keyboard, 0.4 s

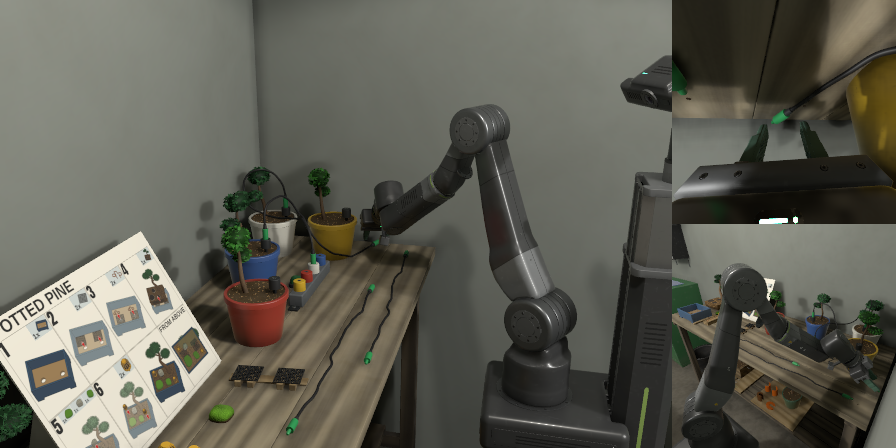R 106 659 1872, -12 71 70, -99 -6 -12, 45. Base. Camera 692, 0 32 95, 100 1 0

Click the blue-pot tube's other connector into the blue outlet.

> a1 f14 x1
